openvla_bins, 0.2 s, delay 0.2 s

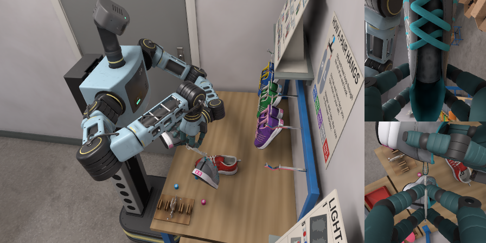R 41 71 924, 7 67 74, 61 -62 50, 0, tips 19 -5 131, 19 7 130, -19 7 130, -19 -6 130. L -35 56 987, -79 48 -37, 10 70 70, 33, tips 18 26 129, 19 -23 129, -19 -22 129, -19 25 129. Base. Camera 1835, -12 -73 -67

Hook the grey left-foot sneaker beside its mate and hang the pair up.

128 128 128 128 128 128 0 128 128 128 128 128 128 128 128 128 128 128 128 129 130 129 128 128 128 42 128 128 128 128 128 128 128 128 128 128 128 128 128 128 128
